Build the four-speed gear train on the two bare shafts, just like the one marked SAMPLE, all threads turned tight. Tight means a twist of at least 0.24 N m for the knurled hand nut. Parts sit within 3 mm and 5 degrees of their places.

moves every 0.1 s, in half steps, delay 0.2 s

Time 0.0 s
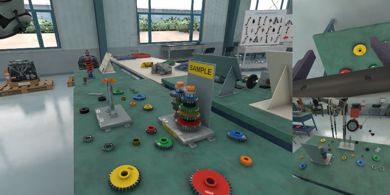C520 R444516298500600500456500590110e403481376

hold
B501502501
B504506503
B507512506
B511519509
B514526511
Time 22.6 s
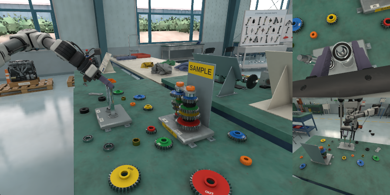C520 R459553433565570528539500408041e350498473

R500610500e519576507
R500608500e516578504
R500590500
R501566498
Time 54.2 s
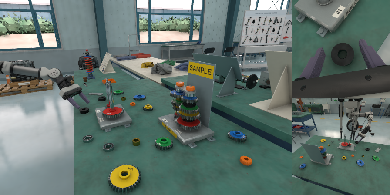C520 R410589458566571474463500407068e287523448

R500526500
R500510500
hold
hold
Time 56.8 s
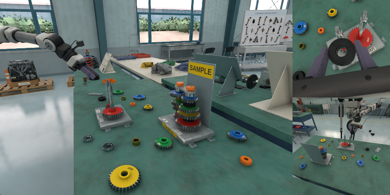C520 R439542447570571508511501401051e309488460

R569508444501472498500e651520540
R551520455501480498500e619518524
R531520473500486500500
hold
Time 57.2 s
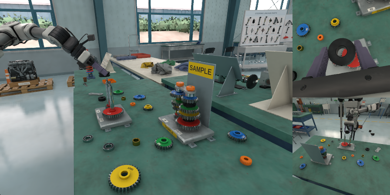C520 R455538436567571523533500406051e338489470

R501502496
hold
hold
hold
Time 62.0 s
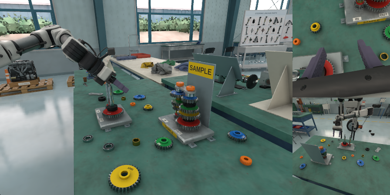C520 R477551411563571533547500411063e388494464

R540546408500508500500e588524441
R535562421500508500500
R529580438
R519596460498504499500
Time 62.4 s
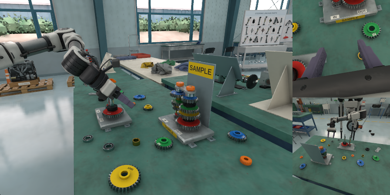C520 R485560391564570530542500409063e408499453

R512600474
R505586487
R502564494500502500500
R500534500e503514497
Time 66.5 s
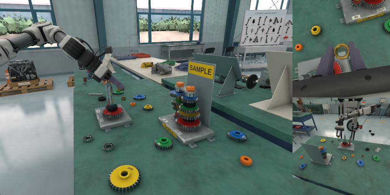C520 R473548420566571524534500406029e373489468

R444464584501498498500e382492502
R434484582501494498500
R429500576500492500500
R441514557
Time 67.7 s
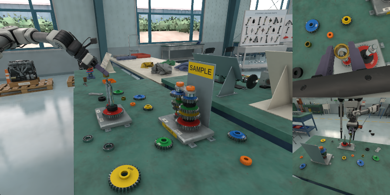C520 R451541449565571528539500408029e330493469

R501542503e504520506
R500542500
R500548500
R502566501
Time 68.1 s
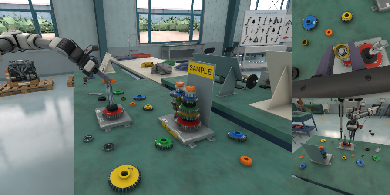C520 R452550450565571527539500408029e330498471

R501586503
R503598503e509568510
R503592503e511566506
R503576503e509552505
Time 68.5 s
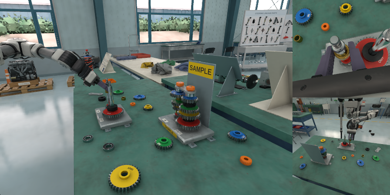C520 R451562450565570527539500408029e332507473

R503556503
R503532503
hold
hold
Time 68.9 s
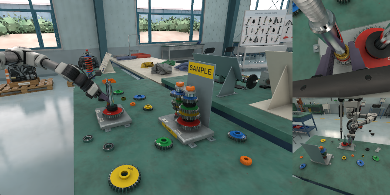C520 R451579450565571527538500408028e333518473

R503504503500500500524
hold
hold
hold
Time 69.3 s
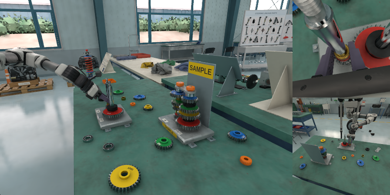C520 R451579450566570527538500408029e333519473

hold
hold
R496494499
R481478493500504500500
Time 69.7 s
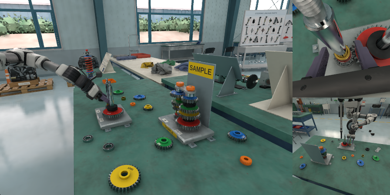C520 R452580450565571527538500408052e333520473

R466456488500508500500
R466424488500520500500e447412481
R477400492500530500500e443374470
R496390499500538500500e457360461
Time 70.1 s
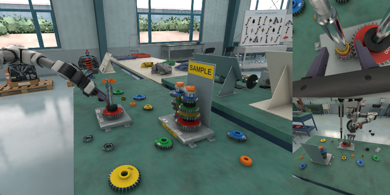C520 R447574449566571525535500406052e329516472

R512390502500540500500e471396464
R535394509500540500500e493454485
R555408514500540500500e520506509
R580434519499536497500
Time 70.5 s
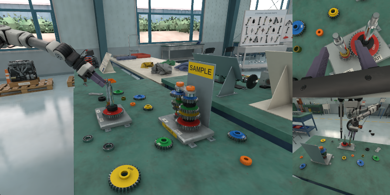C520 R447552449570571507510501400052e320491466

R598462523499530497500
R610494525500520500500
R612516526500514500500
R608536525500510500500
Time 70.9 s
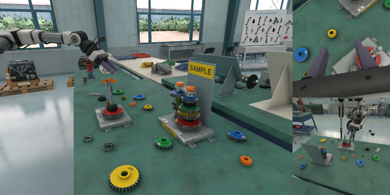C520 R464540453570571490486500401052e330495470

R602550523501510498500
R592566521501510498500
R581582517501510498500
R565596513501512498500
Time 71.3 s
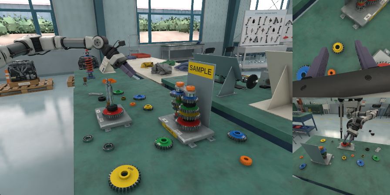C520 R486547457569571484478500402052e352503474

R550606510502514501500
R540612508502514501500
R532612505501512498500
R525594503501508498500
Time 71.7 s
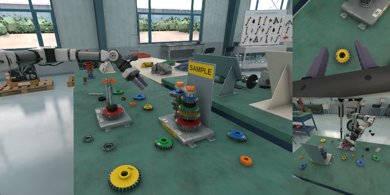C520 R499567460567571478468500405052e367518474

R516570502500506500500
R508538503
hold
hold
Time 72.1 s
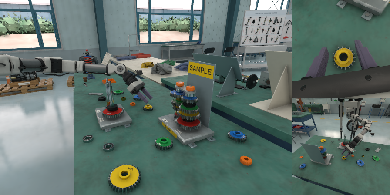C520 R503585460565571473462500407052e374531471

hold
hold
R500500500
R498506499
R497518503
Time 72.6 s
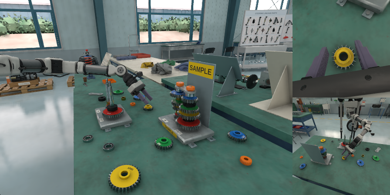C520 R503585460565571473463500407052e375532471

R496528505
R497530503
R497522501
R498512499
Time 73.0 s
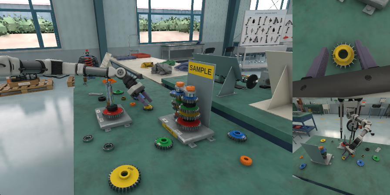C520 R503589461565571473463500407052e374534470

hold
R500500500
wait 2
R500500500500500500460
R500500500500500500460
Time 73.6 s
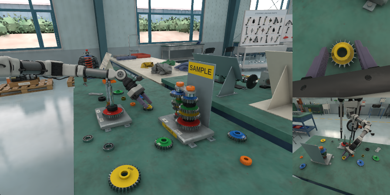C520 R502591461565571473462500407052e374536470

R500500500500500500460
hold
R500500500500500500460
R500500500500500500467
R500496500
R496474499500496500500
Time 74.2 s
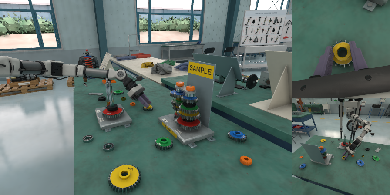C520 R502591461565571473463500407033e374536470

R489442496500492500500
R476412491500482500500
R463398484500474500500
R454396481500466500500
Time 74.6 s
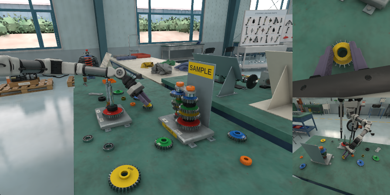C520 R501587461566571475465500406033e373532471

R448398479500464500500
R444402477499462502500e450394497
R440404478499462502500
R433410480497464501500
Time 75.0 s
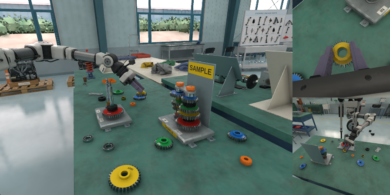C520 R493566457570571491487501401033e363509474

R424414481498466499500
R415424482500468500500
R406434483500470500500e428476488
R399452486500472500500e421496490
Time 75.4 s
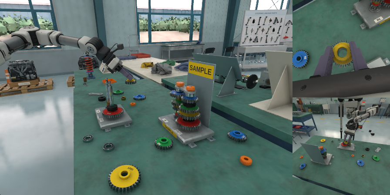C520 R479547453570571509512500401033e351492472

R397470490500472500500
R415492492499478502500
R442508496499486502500
R470512500500492500500
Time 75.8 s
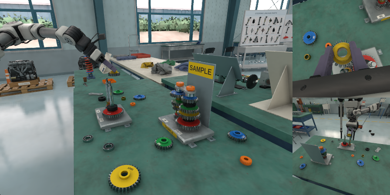C520 R459537450567570523532500405033e335487469

hold
hold
hold
hold
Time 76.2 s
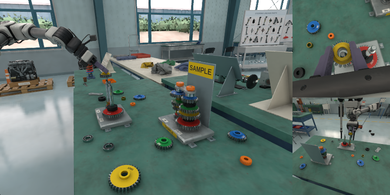C520 R451538449565570528539501408033e329487467

R500498500
R501508503
R502528507
R504542508
R503544503
R500546500
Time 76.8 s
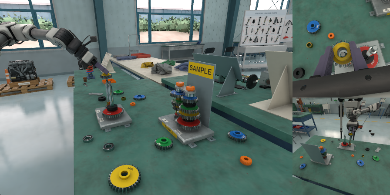C520 R451540450565570528539501408033e330489468

R498556499
R497574501e509546512
R499594502e514560514
R502592501e514564514
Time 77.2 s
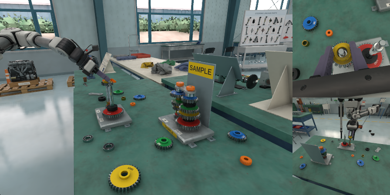C520 R452551450565570528538501408033e331496470

R500576500e507560511
R500550500e504540506
R500522500498500499500
hold
